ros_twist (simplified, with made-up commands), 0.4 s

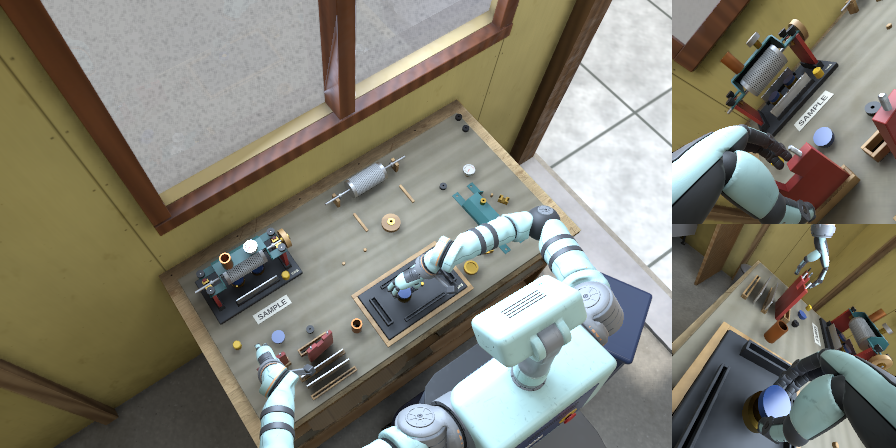R 412 15 73, 0 0 -100, 36 93 0, 29, tips 13 18 105, 20 60 105, 5 59 105. L 441 414 102, 0 0 -100, -100 0 0, 48, tips 13 -9 105, 20 -69 106, 5 -69 106. Base. Camera 45 435 1609, 37 -22 -90, -55 -83 -3

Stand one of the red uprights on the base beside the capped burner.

right_twist: {linear: {x: 0.002, y: -0.005, z: -0.004}, angular: {x: 0.00, y: 0.00, z: 0.00}}
right_gripper: {position: 0.015}
right_thumb: {thumb_x: 0.000, thumb_y: 0.000, thumb_z: 0.000}
right_index: {index_x: 0.000, index_y: 0.000, index_z: 0.000}
right_middle: {middle_x: 0.000, middle_y: 0.000, middle_z: 0.000}
left_twist: {linear: {x: 0.000, y: -0.005, z: 0.000}, angular: {x: 0.00, y: 0.00, z: 0.00}}
left_gripper: {position: 0.048}
left_thumb: {thumb_x: 0.000, thumb_y: 0.000, thumb_z: 0.000}
left_index: {index_x: 0.000, index_y: 0.000, index_z: 0.000}
left_middle: {middle_x: 0.000, middle_y: 0.000, middle_z: 0.000}
cmd_vel: {linear: {x: 0.000, y: 0.000}, angular: {z: 0.000}}
